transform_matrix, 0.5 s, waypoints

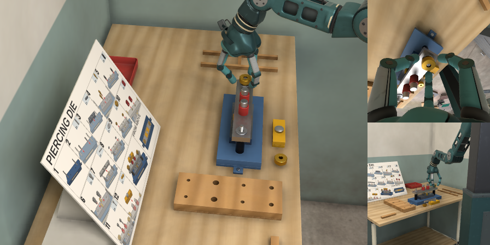R 576 84 913, -14 -10 -99, -80 -58 17, 46, tips 0 -32 152, 27 15 152, -27 16 152. Base. Camera -72 1180 1849, 46 -60 -66, -79 -62 0
matrix: 0.588 -0.797 -0.137 0.576 -0.809 -0.579 -0.101 0.084 0.001 0.171 -0.985 0.913; gripper: 0.046; thumb: 0.000 -0.032 0.152; index: 0.027 0.015 0.152; middle: -0.027 0.016 0.152
base: 0.000 0.000 0.000

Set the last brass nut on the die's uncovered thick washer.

matrix: 0.575 -0.799 0.178 0.559 -0.807 -0.589 -0.038 0.095 0.135 -0.121 -0.983 0.946; gripper: 0.043; thumb: 0.000 -0.031 0.152; index: 0.026 0.015 0.152; middle: -0.026 0.015 0.152
